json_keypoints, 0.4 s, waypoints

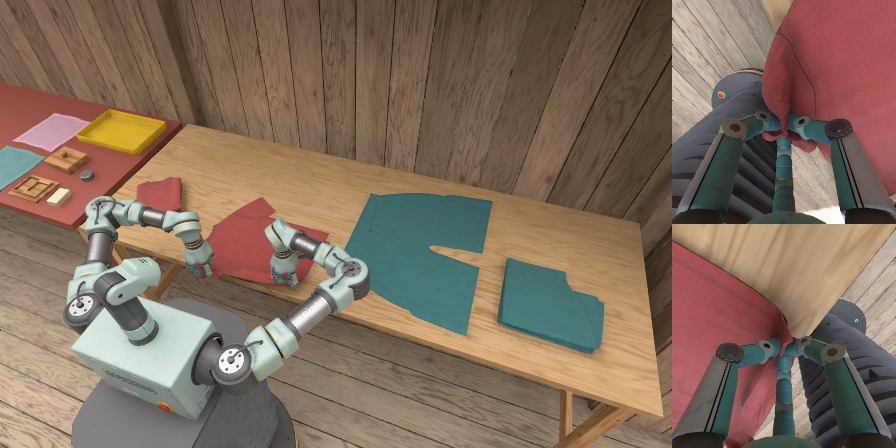R 453 -135 36, -3 0 -100, -100 2 3, 3, tips 0 -10 143, 7 4 143, -8 5 143. L 385 146 52, -2 0 -100, 100 -1 -2, 4, tips 0 11 143, 8 -4 143, -8 -4 143. Base. Camera -259 -606 1226, 63 25 -74, 34 -94 -3
{"right": {"points": [456.0, -134.8, 156.4, 464.0, -135.2, 36.2, 441.4, -134.8, 36.8], "thumb": [0.0, -10.4, 143.5], "index": [7.4, 4.3, 142.6], "middle": [-7.6, 4.5, 142.9]}, "left": {"points": [387.0, 145.3, 171.5, 396.5, 145.4, 51.3, 373.0, 145.7, 51.7], "thumb": [0.0, 10.9, 143.5], "index": [8.5, -4.3, 143.0], "middle": [-8.0, -4.1, 143.1]}, "base": [0.0, 0.0, 0.000]}

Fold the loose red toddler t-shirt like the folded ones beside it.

{"right": {"points": [469.7, -134.4, 164.4, 479.0, -134.9, 43.2, 440.9, -134.3, 46.3], "thumb": [0.0, 10.5, 129.5], "index": [-17.6, -10.6, 121.5], "middle": [17.6, -10.3, 121.8]}, "left": {"points": [405.5, 144.9, 198.0, 424.4, 145.0, 78.0, 386.6, 145.5, 78.0], "thumb": [0.0, -10.2, 130.2], "index": [-18.4, 10.6, 120.9], "middle": [17.3, 10.0, 121.9]}, "base": [0.0, -0.3, 0.000]}
